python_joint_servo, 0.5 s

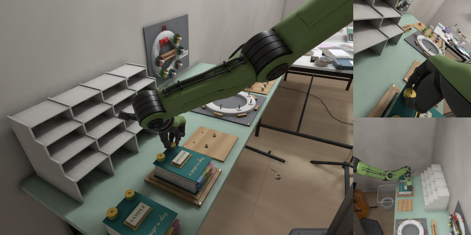R joints 30 35 40 -105 131, 373 -555 81, -6 -2 -100, -93 -37 6, 16, tips 14 31 124, 24 61 125, 5 62 126, -10 43 56. Torso joints 846. Base. Camera 719 -131 518, -56 -64 -53, -73 68 -5
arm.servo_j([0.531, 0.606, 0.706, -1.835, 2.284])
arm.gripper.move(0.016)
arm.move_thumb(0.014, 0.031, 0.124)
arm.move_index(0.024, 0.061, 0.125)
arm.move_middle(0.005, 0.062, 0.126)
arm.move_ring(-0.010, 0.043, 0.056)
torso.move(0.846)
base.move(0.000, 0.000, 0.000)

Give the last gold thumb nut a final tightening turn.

arm.servo_j([0.127, 0.668, 1.298, -1.680, 1.850])
arm.gripper.move(0.028)
arm.move_thumb(0.013, 0.025, 0.124)
arm.move_index(0.024, 0.069, 0.126)
arm.move_middle(0.006, 0.069, 0.126)
arm.move_ring(-0.010, 0.042, 0.059)
